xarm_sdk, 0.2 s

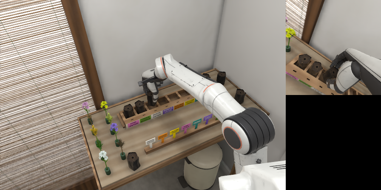R 721 96 120, -1 -1 -100, 100 7 -2, 42, tips 22 34 176, 33 98 178, 9 96 178, -14 61 80, -31 59 72. Base. Camera -80 356 918, 70 -19 -68, -33 -94 -8
arm.set_servo_cartesian([721.3, 96.1, 119.8, -179.1, 0.5, 94.0])
arm.set_gripper_position(261)
arm.move_thumb(21.5, 34.0, 176.4)
arm.move_index(33.5, 98.0, 178.0)
arm.move_middle(8.7, 96.3, 178.2)
arm.move_ring(-14.3, 61.3, 79.7)
arm.move_little(-31.1, 59.1, 72.0)
base.move(0.0, 0.0, 0.0)

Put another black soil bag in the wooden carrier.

arm.set_servo_cartesian([723.3, 99.1, 115.7, -179.7, 0.0, 93.8])
arm.set_gripper_position(170)
arm.move_thumb(21.7, 42.4, 174.6)
arm.move_index(33.1, 94.2, 177.3)
arm.move_middle(8.3, 91.9, 176.1)
arm.move_ring(-14.6, 60.9, 79.8)
arm.move_little(-30.3, 58.6, 72.6)
base.move(0.0, 0.1, 0.0)
